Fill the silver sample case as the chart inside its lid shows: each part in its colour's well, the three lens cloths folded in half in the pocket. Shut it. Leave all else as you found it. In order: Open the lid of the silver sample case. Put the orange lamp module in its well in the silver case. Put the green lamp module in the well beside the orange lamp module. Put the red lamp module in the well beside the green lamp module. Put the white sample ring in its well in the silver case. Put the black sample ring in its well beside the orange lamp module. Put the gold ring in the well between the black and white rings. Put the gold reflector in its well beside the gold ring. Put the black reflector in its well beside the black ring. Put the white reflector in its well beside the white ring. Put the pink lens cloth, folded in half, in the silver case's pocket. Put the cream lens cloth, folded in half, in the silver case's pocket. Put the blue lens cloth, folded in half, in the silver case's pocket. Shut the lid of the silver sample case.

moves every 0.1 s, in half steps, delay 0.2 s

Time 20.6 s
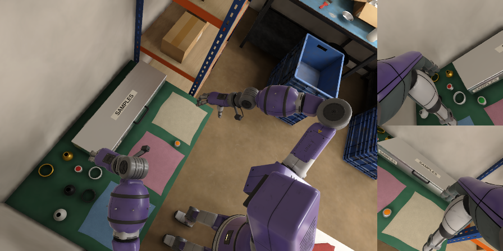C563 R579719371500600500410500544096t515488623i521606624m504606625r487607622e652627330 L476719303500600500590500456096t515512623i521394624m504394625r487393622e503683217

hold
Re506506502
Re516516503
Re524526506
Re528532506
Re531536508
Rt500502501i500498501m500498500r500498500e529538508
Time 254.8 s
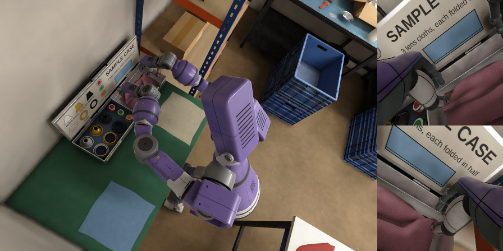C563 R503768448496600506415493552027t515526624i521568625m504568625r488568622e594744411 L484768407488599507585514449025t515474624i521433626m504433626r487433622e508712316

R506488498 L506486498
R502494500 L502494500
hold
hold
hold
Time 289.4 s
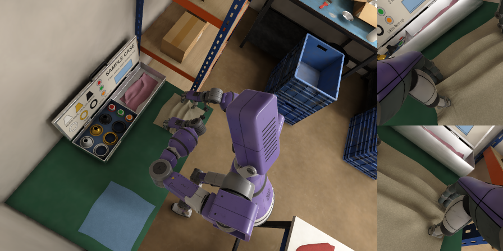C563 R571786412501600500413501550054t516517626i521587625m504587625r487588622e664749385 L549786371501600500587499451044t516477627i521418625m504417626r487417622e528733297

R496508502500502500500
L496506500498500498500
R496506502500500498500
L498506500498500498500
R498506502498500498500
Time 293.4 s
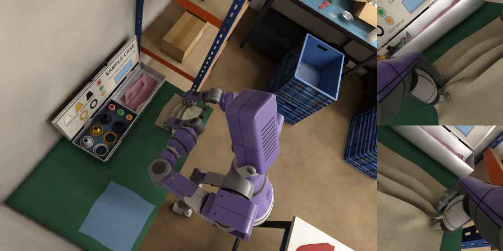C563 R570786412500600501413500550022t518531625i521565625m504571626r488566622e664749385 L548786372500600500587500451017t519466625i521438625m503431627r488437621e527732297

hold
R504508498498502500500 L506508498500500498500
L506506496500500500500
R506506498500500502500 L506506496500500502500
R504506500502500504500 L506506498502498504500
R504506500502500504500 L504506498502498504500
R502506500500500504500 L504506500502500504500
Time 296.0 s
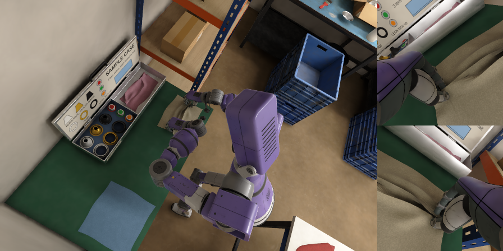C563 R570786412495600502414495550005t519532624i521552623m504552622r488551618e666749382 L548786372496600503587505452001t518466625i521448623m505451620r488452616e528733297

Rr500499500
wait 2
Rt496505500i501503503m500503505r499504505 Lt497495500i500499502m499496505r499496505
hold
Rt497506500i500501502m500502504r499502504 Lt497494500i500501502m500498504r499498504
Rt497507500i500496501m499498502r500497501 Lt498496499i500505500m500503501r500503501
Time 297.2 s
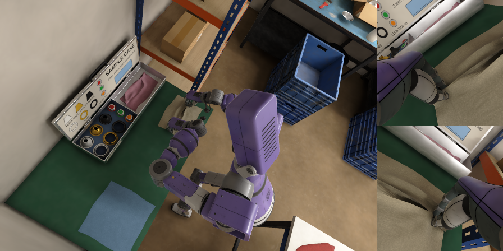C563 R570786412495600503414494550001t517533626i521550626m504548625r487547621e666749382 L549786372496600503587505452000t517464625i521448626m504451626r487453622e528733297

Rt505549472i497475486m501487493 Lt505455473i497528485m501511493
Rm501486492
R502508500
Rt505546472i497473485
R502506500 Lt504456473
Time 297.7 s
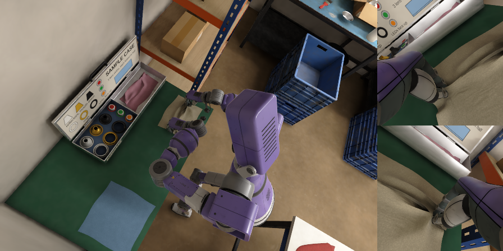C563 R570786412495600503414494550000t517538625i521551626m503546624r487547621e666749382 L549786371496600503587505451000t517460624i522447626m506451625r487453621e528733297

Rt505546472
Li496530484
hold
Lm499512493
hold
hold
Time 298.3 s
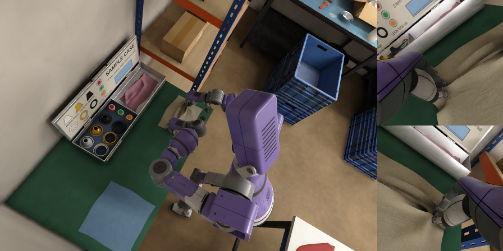C563 R570785412495600503414494550000t518539625i522552626m504542622r487547621e666749382 L549786371496600503587505451000t518460624i522447627m506450625r487453621e528733297

hold
R500500500 L496498500
R498492502 L496490500500500502500
R498488502500500500500m501493496 L498486502t504457474
R498484502i496471485 L498482502
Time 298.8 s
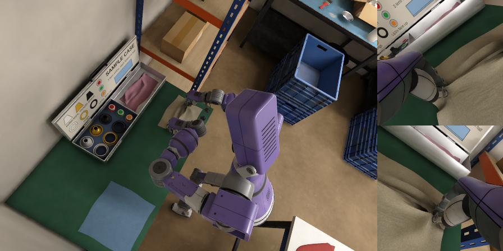C563 R570785412495600502414495550000t518540625i522553626m505540621r487547621e666749383 L548786371496600503587505451000t518459624i522446627m505451625r487453621e527732297

R498482500 L498482500
R498482502502500502500 L498484500500500502500
R498482502t504544473 L498484500
R500486502 L498482502
R498482504500500502500t505538475 L498482500500500502500
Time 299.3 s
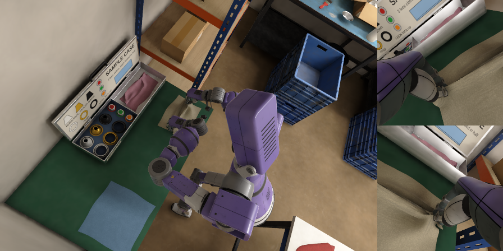C563 R570780412494600503414493550000t516546623i522554627m505538620r487547621e666748384 L548781372495600503587506451000t518459624i522446627m505451625r487453621e527730298

R498482504 L496484498
R500482502t506537476 L498486498
R500484502t506535477 L496484500
R500492502t507531479 L498490500
hold
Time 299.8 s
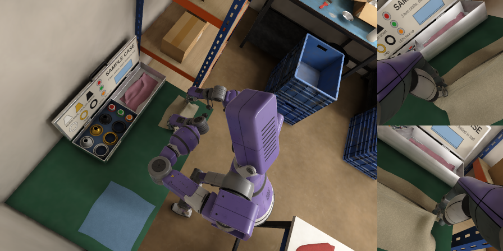C563 R569776412493600503414492550000t514552621i523554627m505538620r487547621e665747386 L547776372494600503587507451000t518459624i522446627m505451624r487453621e526728298

Rt507530479
R500500502
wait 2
R500496500502500500500 L498496500500500502500
R498488502502502502500 L498490502
R496480502 L498480506502500502500
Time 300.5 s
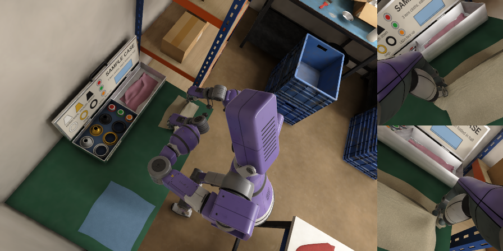C563 R569775413493600504414492550000t514553620i523552626m505538619r487547621e665747386 L547775372493600503587508451000t518459624i522446627m505451624r487453621e526727299

R494474502502500502500 L499474508502500502500
R492472505504500502500 L497472508502502504500
R490470505502500504500 L495470510502502504500
R488470507502500504500 L493468511502500504500e498490506
R487472509502502504500 L491470511502500504500e498488504
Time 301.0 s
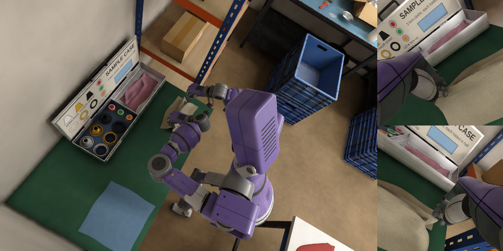C563 R567769414491599506414490551000t514553620i522549625m505538619r487547621e664746388 L546770374491599505586511451000t518459624i522446627m505451624r487453621e525724300

R485472511502502504500t501490504i499501500m499512506r500504500 L487472511502502504500e492472505
R483474511502500504500 L485472511502502504500e488458507
R481480513502500504500t502497501i498496498m499510505 L481478511502500504500e490468505
R477482516502500504500t503510495i497486494m500506503 L477480516502500504500
R475488516504500504500t502512493i498485494m499505503 L473486516502500504500
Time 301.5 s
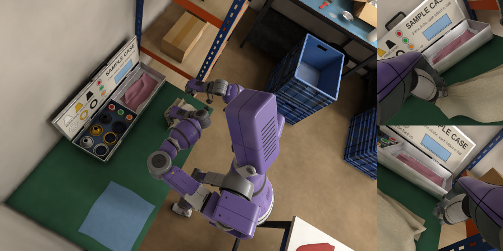C563 R563761417487599508415485551000t514552621i522554627m505540620r487550621e659744394 L542761378487599508586515450000t518459624i522446627m504451624r487453621e523716302

R473490516504500506500t502510494i499486495 L471490516502500504500
R473492516t501503497i499491497m498506505 L471492516502502502500
R473494516502500504500t499494501i498498500m498508506 L473492516502502502500
R473496516504500504500t499492502i498500500m498509506 L473494516502500504500
R475496514504500504500t499493502m497510506 L475496516502500504500
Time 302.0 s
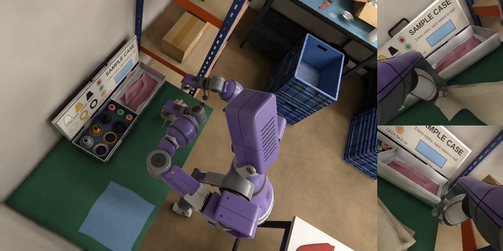C563 R556758421484598510416481551000t515553620i524550626m505540620r487551621e655743397 L536758382485598509585518450000t518459624i522446627m505451624r487453621e522714301

R481496511t498493501i500498499 L481496513
R488496507500500502500t498493501i500498499 L486498507
R494498502i500499500 L494498502
Rt497493501
R500500500
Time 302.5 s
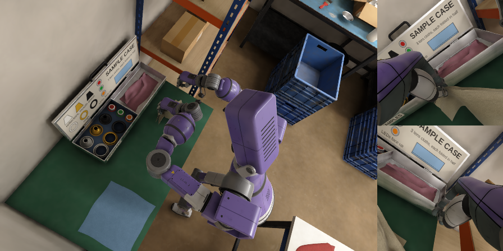C563 R551757424482598512416478550000t515551619i524552626m505539619r487551621e650743399 L530757385483598510584520450000t518459624i522446627m504451624r487453621e522712301

Ri500499500
Rt496493501m496511507
Ri501500500
hold
Rt495491502i500503501m495509506
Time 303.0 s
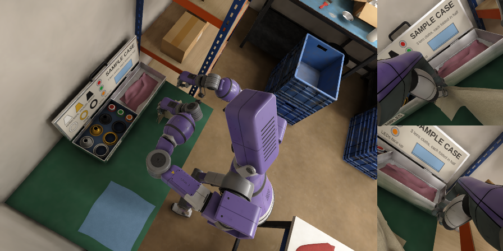C563 R551757424482598512416478550000t515550618i525552626m505538619r487551621e650743399 L530757385483598510584520450000t518459624i522446627m504451624r487453621e522712301

Rt495488503i501510502m496507504r500499499
Rt495473505i501527503m497501493r502491490
Rt494450505i499541500m498498473r504483470
Rt492443502i495546496m498503459r503489454
Rt499459498i496530495m500507468r501500458
Ri497517495m500507487r499506477
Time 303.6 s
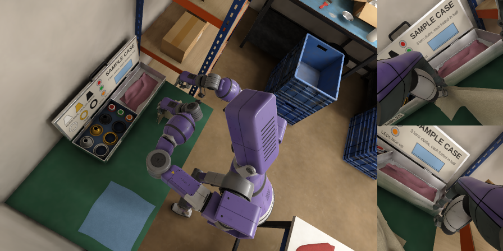C563 R551757424482598512416478550012t513528623i526574630m503536608r490540609e650743399 L530757385483598510584520450000t518459624i522446627m505451624r487453621e522712301

Rt503493499i496507497m500504498r499503492
Rt502498501i496505498r500501497
Rt501504502i496500500m501501498
R500502500t501516502i497495501m501501499
R502504498t501519502i498490502m502500499
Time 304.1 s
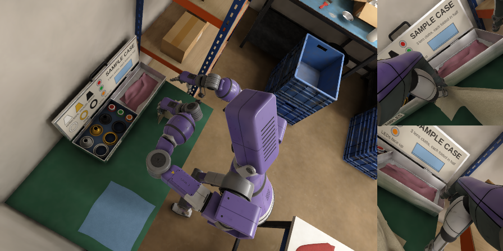C563 R551757424482598512416478550072t513486622i518604625m503543577r490540567e650743399 L530757385483598510584520450000t518459624i522446627m504451624r487453621e522712301

R504510494498502498500t501516500i499489501
R505512492498502496500t501513500i500490500m501500499
R507514491498500496500t501511500i500493499
R509516491496500494500t500510500i499493499m501500499
R507518489t500503501i499491500
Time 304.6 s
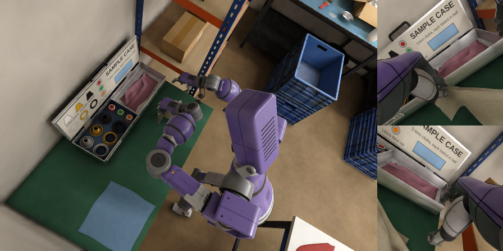C563 R552759423483598512416480551044t514508624i516591626m505544575r491540566e650744399 L530757385483598510584520450000t518459624i522446627m504451624r487453621e522712301

R507516489496502496500t500502501i499489500
R507516489496502494500t501502501i500495500
R507518489498500494500i500495500
R507518489498500494500t500499500
R507518489496500494500t501508498i501488498m500500498r500500499
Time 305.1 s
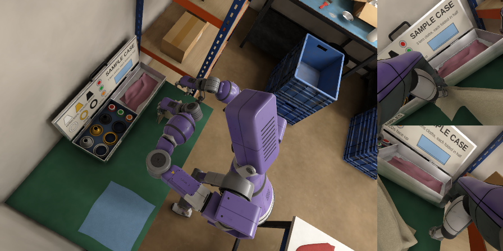C563 R554764420488599508416486552029t515517625i515578626m506544574r491540566e651745397 L530757385483598510584520450000t518459624i522446627m505451624r487453621e522712301

R505516490496500496500t500501500i500499500m501500500r499500500
R505518490496502496500m500500501
R503518490498502494500m500500501r500500501
R503518490498500494500
R501518490498500496500
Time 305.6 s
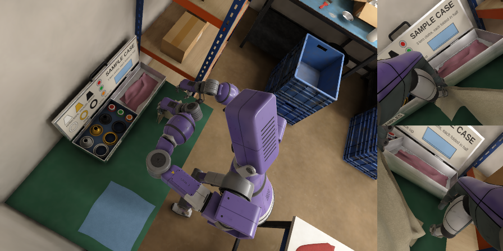C563 R556769417493600505416491553025t515519625i515574626m506543574r490540566e652746396 L530757385483598510584520450000t518459624i522446627m505451624r487453621e522712301

R501518488496502496500
R499518488496502496500
R499518490498500496500
R499518490498502496500
R499516490498502496500
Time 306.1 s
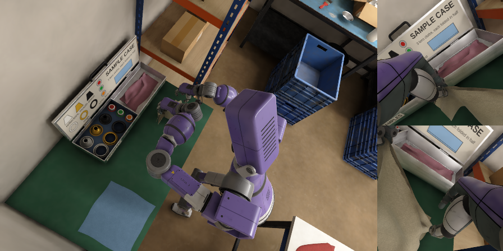C563 R556774413497600502416496554026t515518625i515575626m506544574r490540566e651747395 L530757385483598510584520450000t518459624i522446627m505451624r487453621e522712301

R499514492498500496500
R500510494
R500506496
hold
hold
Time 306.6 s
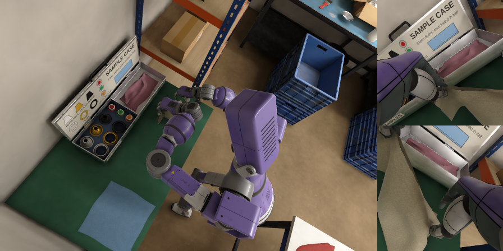C563 R556777411500600500416499555026t515518625i515575626m506543574r490540566e650748395 L530757385483598510584520450000t518459624i522446627m505451624r487453621e522712301

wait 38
R498502498500504500500
R496504496500508500500
R493506492500512498500
R493508490500516498500
R493512490500516500500
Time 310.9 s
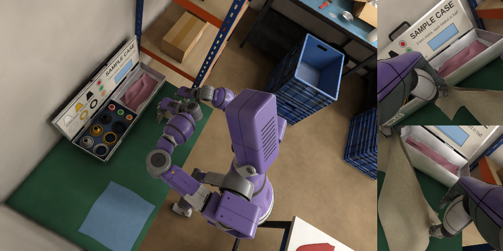C563 R556778411500600500419499558026t515518625i515575626m506543574r490540566e648750394 L530757385483598510584520450000t518459624i522446627m505451624r487453621e522712301

R493514492500512500500
R496516496500508500500
R500520498500506500500
R502520498500506500500
R500516498
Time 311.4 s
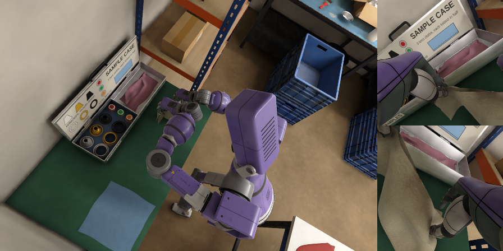C563 R554782409500600500426500567026t515518625i515575626m506543574r490540566e646754391 L530757385483598510584520450000t518459624i522446627m505451624r487453621e522712301

R500512500500502500500
R500510500500502500500
hold
hold
hold
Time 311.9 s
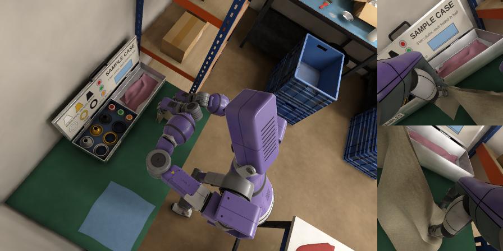C563 R555785409500600500428500569026t515518625i515575626m506543574r490540566e646755389 L530757385483598510584520450000t518459624i522446627m505451624r487453621e522712301

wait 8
Rt500505500i500495500
Rt500507500i500494500
Rt500507500i500494500
Rt500506500i500493500
Rt500505500i500493500
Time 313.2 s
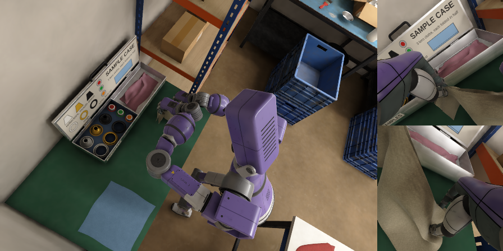C563 R555785409500600500428500569021t515522625i515571626m506543574r490540566e646755389 L530757385483598510584520450000t518459624i522446627m505451624r487453621e522712301

Rt500505500i500493500
Rt499505500i500493500
Rt500505500i501493500
Rt500506499i501493499
Rt500506499i501493499
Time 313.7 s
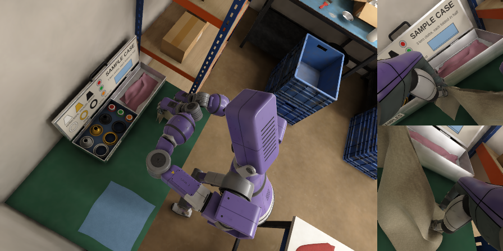C563 R555785409500600500428500569006t515531625i516561626m506543574r490540566e646755389 L530757385483598510584520450000t518459624i522446627m505451624r487453621e522712301

Rt500506500i501494500
hold
Rt500504500i501495499
Rt500506499i501494498
Rt500508499
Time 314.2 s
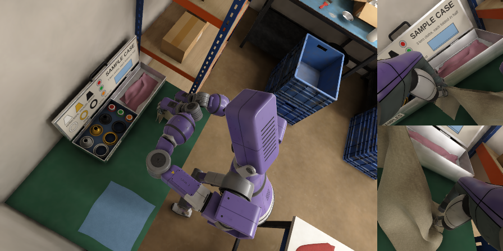C563 R555785409500600500428500569000t515537625i517553626m506543574r490540566e646755389 L530757385483598510584520450000t518459624i522446627m505451624r487453621e522712301

Rt500505499i500497499
Rt501515495i502485495m500500498r500500498
Rt502525489i504474488m500500497r500500497
Rt504531485i506468484m500500497
Rt503532485m500500497r500500497
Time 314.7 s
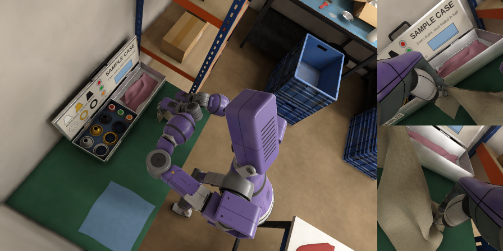C563 R555785409500600500428500569000t515538625i517553626m506543572r490540565e646755389 L530757385483598510584520450000t518459624i522446627m505451624r487453621e522712301

Rm500500497r500500497
Rm500500497
Rm500500497r500500497
Rm500500497
Rm500500497r500501497
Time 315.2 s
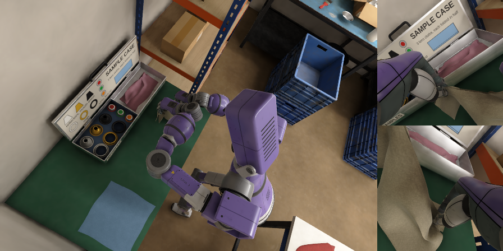C563 R555785409500600500428500569000t515538625i516553626m506544568r490540561e646755389 L530757385483598510584520450000t518459624i522446627m505451624r487453621e522712301

Rm500500497
Rr500501498
R500498502m500501498r500501498
R500494504500498500500
R501488510500494500500m500501499r499501499
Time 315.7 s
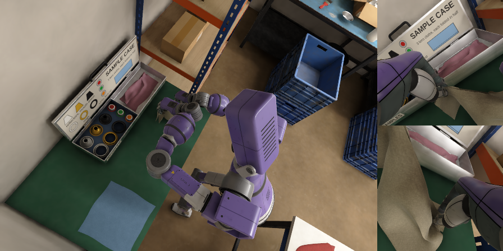C563 R555785409500600500428500569000t515538625i516553626m506544564r490542557e646755389 L530757385483598510584520450000t518459624i522446627m505451624r487453621e522712301

R503482514502492502500
R503478516502492502500r500501500
R503478514500490502500
R501476516502490502500
R501478516502490504500
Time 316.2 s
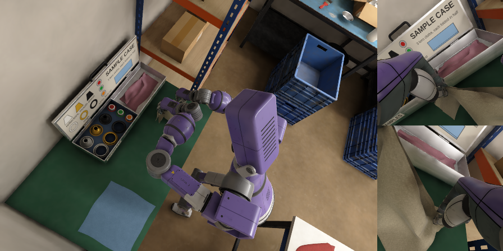C563 R555781412499600501424499565000t515538625i516553626m506545563r490543556e647753391 L530757385483598510584520450000t518459624i522446627m505451624r487453621e522712301

R499476516502492504500
R501476514502494504500
R499474514502494504500
R497476512502494504500
R497476514504494504500
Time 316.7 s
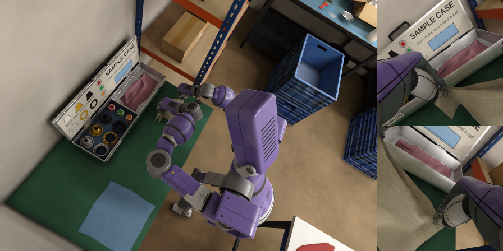C563 R555774416496600503419495558000t515538625i516553626m506545563r490543556e649748396 L530757385483598510584520450000t518459624i522446627m505451624r487453621e522712301

R497476512504496504500
R495474512504496506500
R493474511504496506500
R495476510502498506500
R495476512502498506500
